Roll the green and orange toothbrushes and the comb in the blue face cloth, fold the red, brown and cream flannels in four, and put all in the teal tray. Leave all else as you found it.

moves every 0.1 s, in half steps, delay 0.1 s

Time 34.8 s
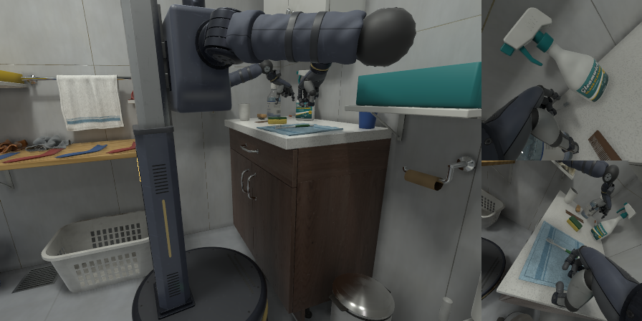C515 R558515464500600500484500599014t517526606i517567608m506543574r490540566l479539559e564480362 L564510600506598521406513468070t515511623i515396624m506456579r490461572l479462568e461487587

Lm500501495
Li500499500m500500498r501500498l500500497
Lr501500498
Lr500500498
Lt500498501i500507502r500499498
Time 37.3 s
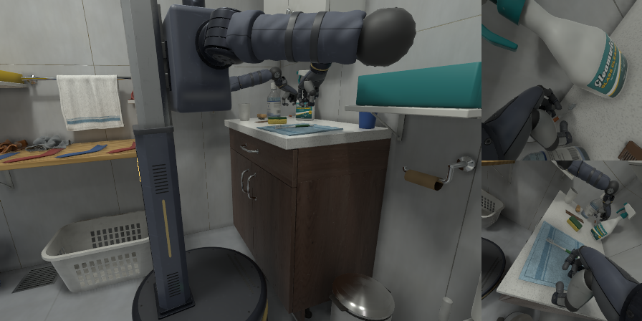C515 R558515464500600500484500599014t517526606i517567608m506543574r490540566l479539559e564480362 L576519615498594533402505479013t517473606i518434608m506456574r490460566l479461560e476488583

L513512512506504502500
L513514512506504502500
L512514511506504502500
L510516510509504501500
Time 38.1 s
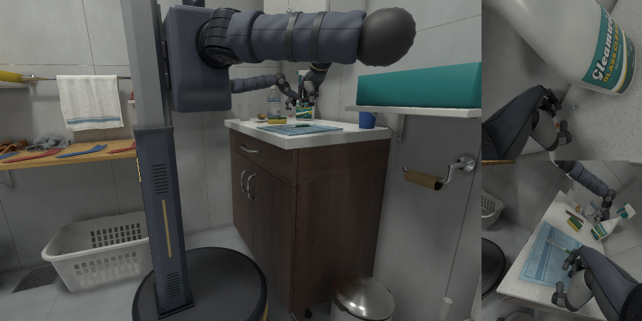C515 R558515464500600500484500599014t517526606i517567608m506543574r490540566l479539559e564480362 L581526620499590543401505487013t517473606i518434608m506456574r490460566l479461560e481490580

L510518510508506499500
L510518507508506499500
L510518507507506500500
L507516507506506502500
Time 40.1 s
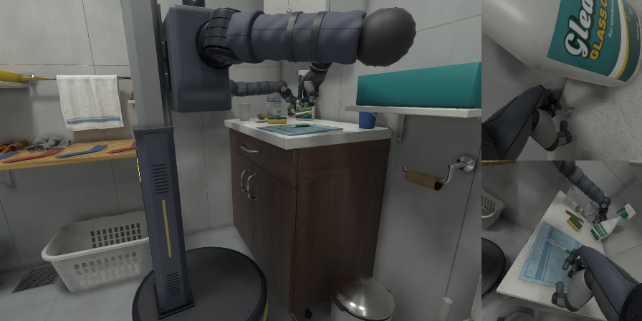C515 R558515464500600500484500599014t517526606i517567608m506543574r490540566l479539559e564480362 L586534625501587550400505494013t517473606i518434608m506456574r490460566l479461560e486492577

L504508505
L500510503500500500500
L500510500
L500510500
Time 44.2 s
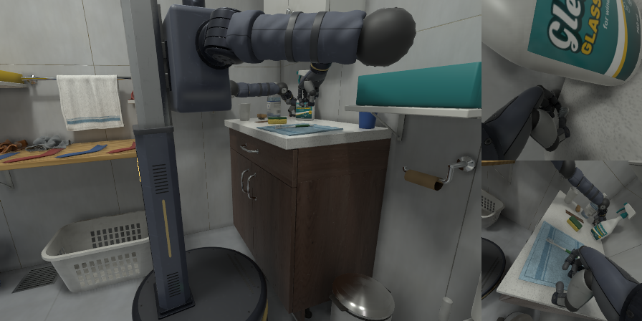C515 R558515464500600500484500599014t517526606i517567608m506543574r490540566l479539559e564480362 L587535625502586550400505494001t518466606i519444608m506456566r490459559l479459553e486493577

L495488496
L494488495
L495488494
L495488494
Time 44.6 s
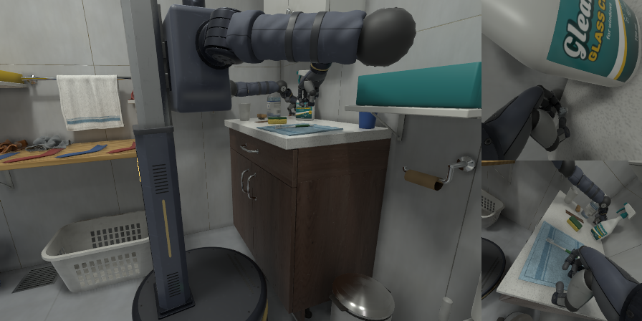C515 R558515464500600500484500599014t517526606i517567608m506543574r490540566l479539559e564480362 L585532624502586550400505494001t518466606i519444608m506456566r490459559l479459553e484492578

L495488494
L496490495
L496492495
L497494498
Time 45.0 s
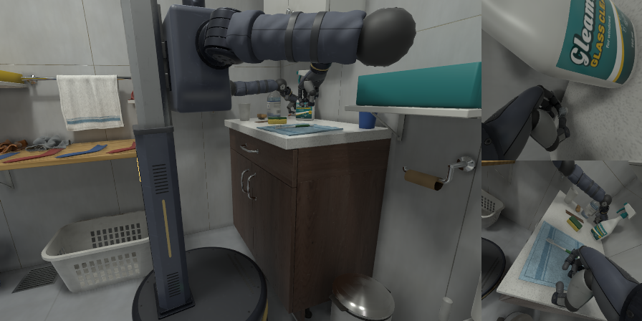C515 R558515464500600500484500599014t517526606i517567608m506543574r490540566l479539559e564480362 L584530623502586551400505494001t518466606i519444608m506456566r490459559l479459553e483492579

L498496499
hold
hold
hold
L498496496
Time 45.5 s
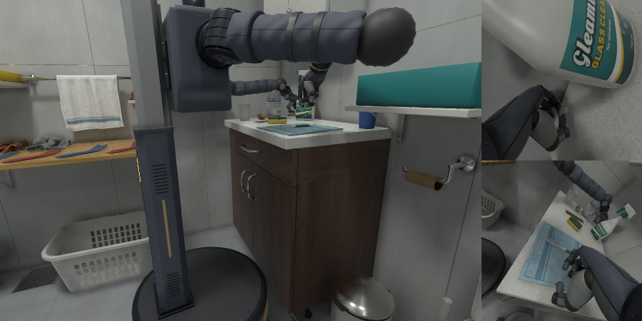C515 R558515464500600500484500599014t517526606i517567608m506543574r490540566l479539559e564480362 L584530623502586550400505494001t518466606i519444608m506456566r490459559l479459553e483492579

L496492495498502499500
L490488493497502498500
L487482491495502496500
L485478487495504496500
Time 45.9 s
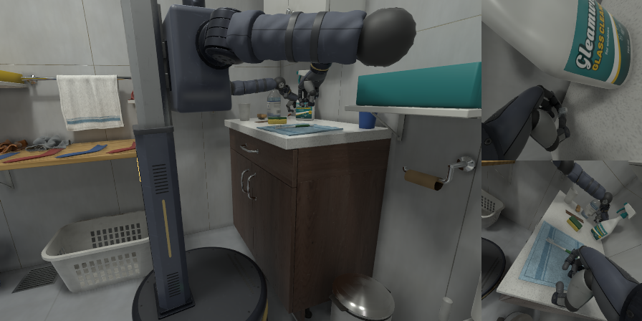C515 R558515464500600500484500599014t517526606i517567608m506543574r490540566l479539559e564480362 L583527621504587549400507495001t518466606i519444608m506456566r490459559l479459553e480491580

L483476486494504495500
L484474484494504495500
L483474486492504497500
L482476484492504497500
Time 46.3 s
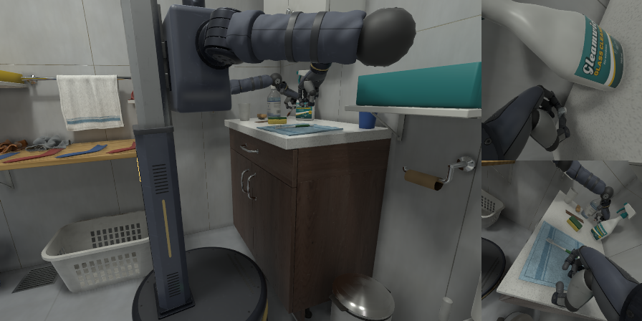C515 R558515464500600500484500599014t517526606i517567608m506543574r490540566l479539559e564480362 L579522618508589544401510498001t518466606i519444608m506456566r490459559l479459553e474490583

L482476484495504496500
L483476483497506498500
L480476483497508498500
L480478483498510499500
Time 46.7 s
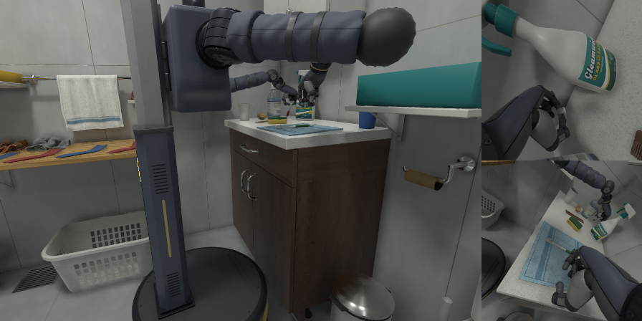C515 R558515464500600500484500599014t517526606i517567608m506543574r490540566l479539559e564480362 L575516613513590541401512503001t518466606i519444608m506456566r490459559l479459553e468489585

L478480482500510500500
L477480484502510501500
L477480484503510500500
L478480482501510498500
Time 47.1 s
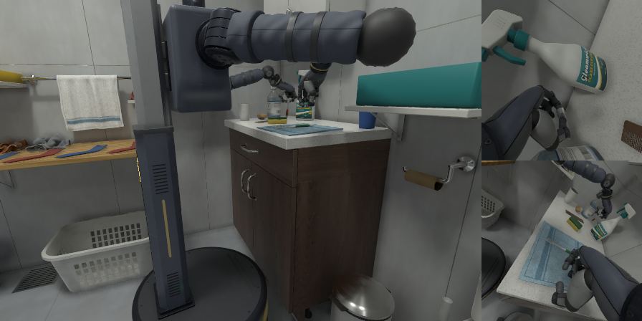C515 R558515464500600500484500599014t517526606i517567608m506543574r490540566l479539559e564480362 L570512610516590541401513511001t518466606i519444608m506456566r490459559l479459553e462488587

L478482482502510501500
L480482480500512503500
L480480480500512503500
L482480480502514504500
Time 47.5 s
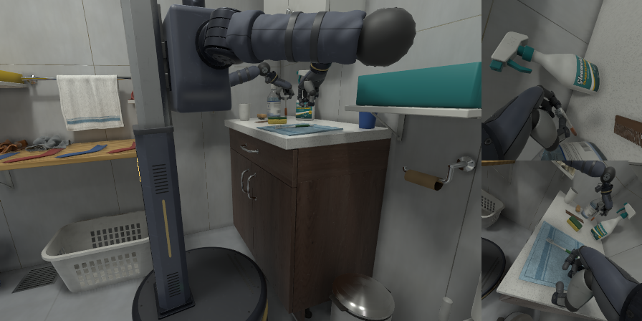C515 R558515464500600500484500599014t517526606i517567608m506543574r490540566l479539559e564480362 L566508605518589541403511520001t518466606i519444607m506456566r490459559l479459553e458486588

L482480480502514504500
L484482481501512506500
L487484483499510504500
L490488490500506503500
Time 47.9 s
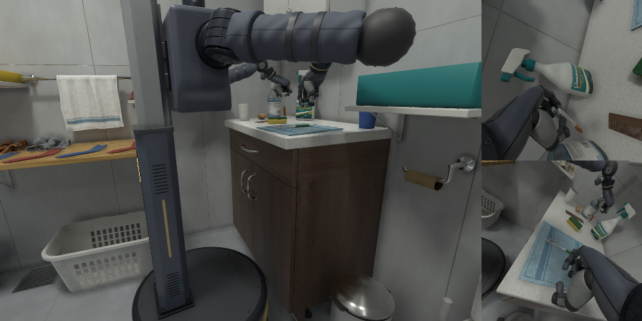C515 R558515464500600500484500599014t517526606i517567608m506543574r490540566l479539559e564480362 L563504602519590540404508528001t518466606i519444607m506456566r490459559l479459553e455484589

L493494493502504501500t500498499i500503500m500499501l500501501
hold
L500500500
hold
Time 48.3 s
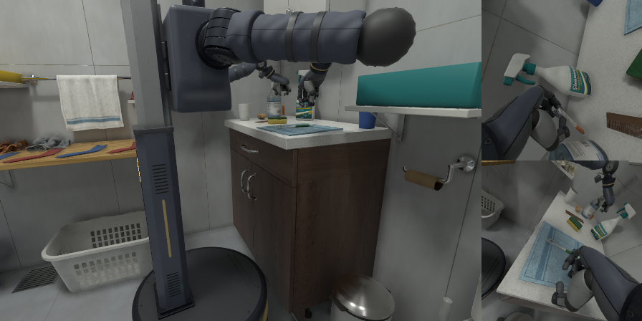C515 R558515464500600500484500599014t517526606i517567608m506543574r490540566l479539559e564480362 L562504601519589540405507530001t518466606i519444608m506456567r490459559l478460554e455484589

hold
L500496497500502500500
L498490496500504500500
L496484495500506500500
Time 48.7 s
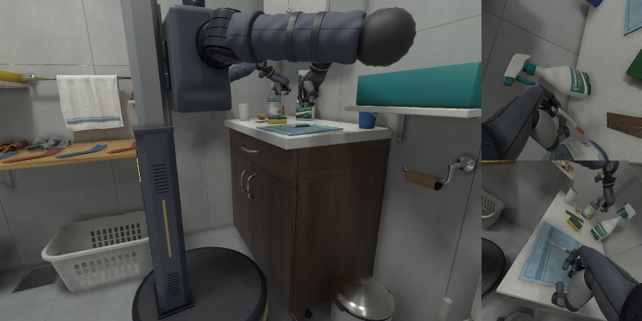C515 R558515464500600500484500599014t517526606i517567608m506543574r490540566l479539559e564480362 L562502600520590540405507532001t518466606i519444608m506456567r490459559l478460554e455483589

L496478492500508500500
L496474485501512498500
L498472479503516500500e498484503
L498474469503518500500e499490502
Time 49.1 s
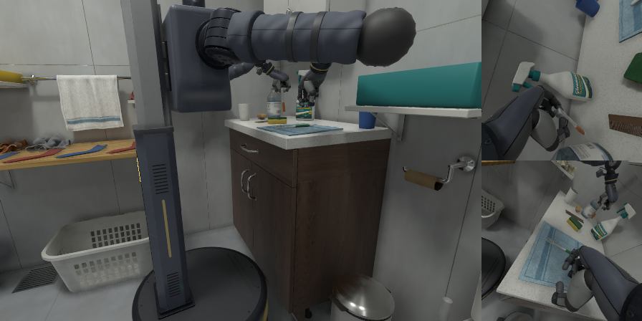C515 R558515464500600500484500599014t517526606i517567608m506543574r490540566l479539559e564480362 L561497597524589539408507540001t518466606i519444608m506456567r490459559l478460554e454481589

L499480460501520498500e500498500
L501488454500520500500e503500500
L505490452500518500500e510496500
L509492450500518500500e513498499
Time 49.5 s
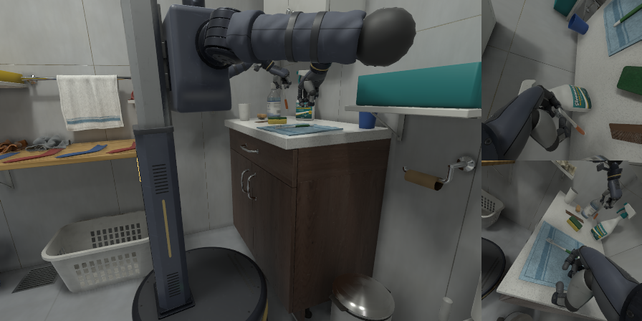C515 R558515464500600500484500599014t517526606i517567608m506543574r490540566l479539559e564480362 L562494586530588535416507554001t518466606i519444609m506456567r490459559l478460554e455481589

L511494451500518500500e520506497
L513496451500516503500e525504496
L515500452499514504500
L516500450498514503500
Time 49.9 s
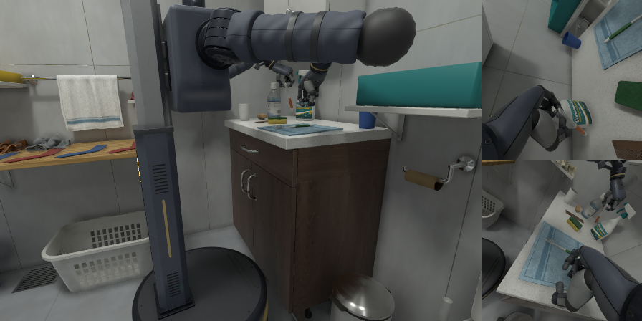C515 R558515464500600500484500599014t517526606i517567608m506543574r490540566l479539559e564480362 L565493575533589531423506564001t518466606i519444609m506456567r490459559l478460554e460481588

L518498451499514502500
L518498451500514503500
L518500451499514504500
L518500451498514503500
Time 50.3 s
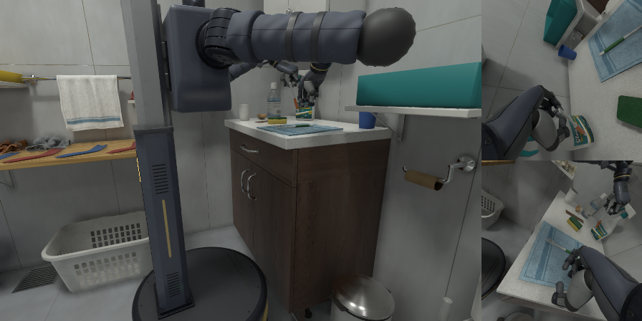C515 R558515464500600500484500599014t517526606i517567608m506543574r490540566l479539559e564480362 L569493565534590528429504571001t518466606i519444609m506456567r490459559l478460554e468482587

L515500452498514503500
L513498451499514502500
L510498448500514503500
L507500449499512504500
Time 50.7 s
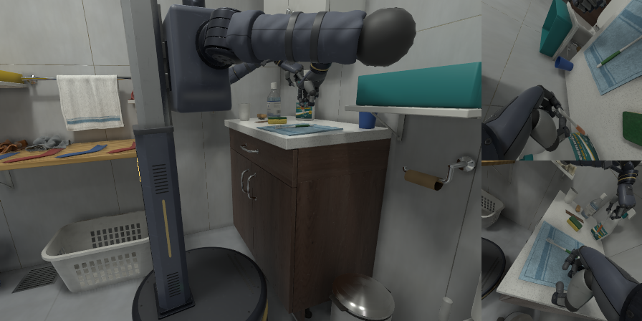C515 R558515464500600500484500599014t517526606i517567608m506543574r490540566l479539559e564480362 L572493554534591524437503578001t518466606i519444609m506456567r490459559l478460554e475482584

L507500449499512504500
L507498449499514502500
L505498449499514502500
L505500449500512503500
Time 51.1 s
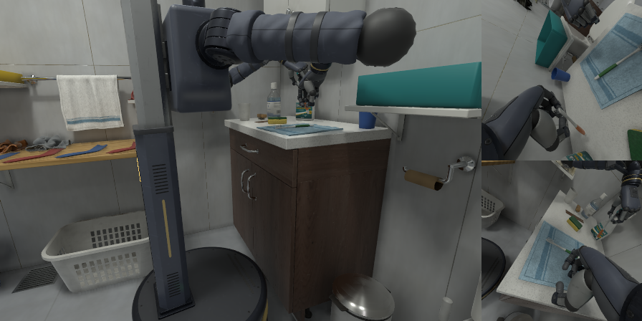C515 R558515464500600500484500599014t517526606i517567608m506543574r490540566l479539559e564480362 L574493541534592519446502584001t518466606i519444609m506456567r490459559l478460554e481483582

L506500447499512504500
L506500447499514504500
L506500447499514504500e527492487
L507498449499512502500e528492485
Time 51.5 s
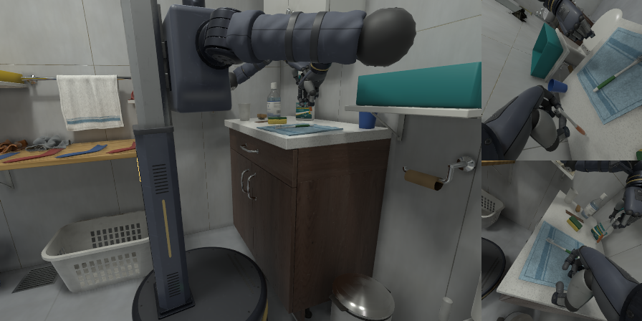C515 R558515464500600500484500599014t517526606i517567608m506543574r490540566l479539559e564480362 L575493530533593516455501589001t518466606i519444609m506456567r490459559l478460554e488482579

L506498450499512502500
L505500452500512503500
L504500456500512503500i501503498
L504498464499510502500
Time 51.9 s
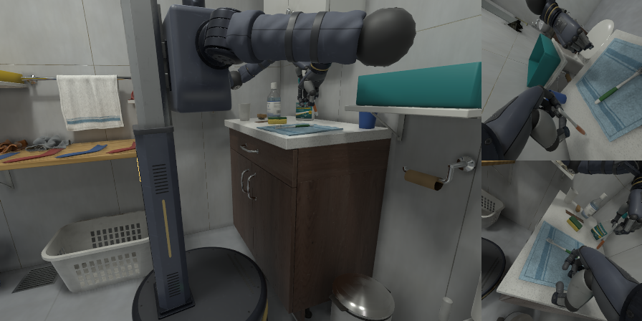C515 R558515464500600500484500599014t517526606i517567608m506543574r490540566l479539559e564480362 L576493520533594513462500593001t518466606i519445608m506456567r490459559l478460554e494481575

L503498472499508502500
L501500481
L501500491499502502500
L501500496
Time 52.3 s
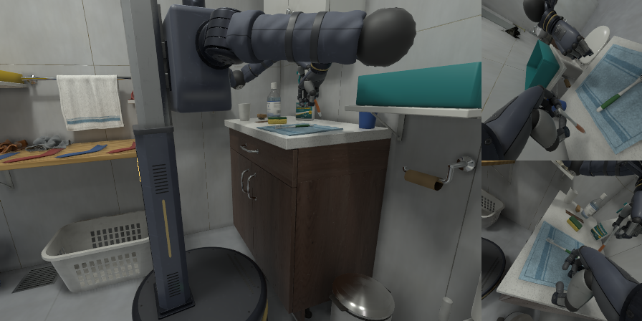C515 R558515464500600500484500599014t517526606i517567608m506543574r490540566l479539559e564480362 L577493516532594511466500594001t518466606i519445608m506456567r490459559l478460554e497481573

hold
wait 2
L497500498
L494502495
L486504492
